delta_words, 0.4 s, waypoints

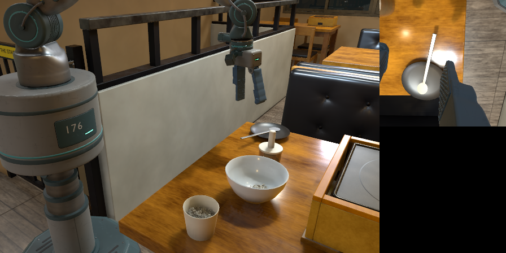R 162 308 904, 6 100 0, -59 3 80, 67. Camera 467, 0 41 91, 100 0 0

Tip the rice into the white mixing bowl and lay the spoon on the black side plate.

done
